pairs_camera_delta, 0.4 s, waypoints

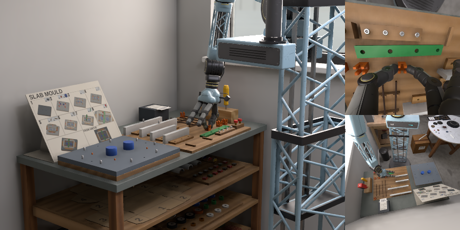R 170 45 2617, -9 99 11, -60 3 -80, 17, tips 0 -22 175, 30 124 158, 0 18 177, -30 123 159. Base. Camera 1543, -1 -97 -23

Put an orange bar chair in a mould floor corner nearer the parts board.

position x=+0 y=-18 z=-4 grip=-17 thumb thumb_x=+0 thumb_y=+23 thumb_z=-9 index index_x=+0 index_y=-13 index_z=+10 middle middle_x=+0 middle_y=-31 middle_z=-14 ring ring_x=+0 ring_y=-13 ring_z=+9 | base forward=+0 left=+0 turn_left=+0.0
